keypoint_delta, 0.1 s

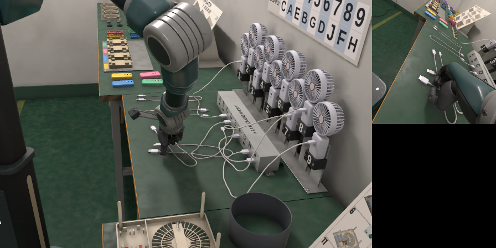R -42 656 952, -7 100 0, 2 0 100, 6, tips 18 32 107, 18 62 108, 6 43 74, -10 41 66, -21 39 60. Base. Camera 1470, 2 51 86, 100 -4 0

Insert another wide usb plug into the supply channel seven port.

R496501501t499500500i500500500m500500499r500500500l500500499 B500500500
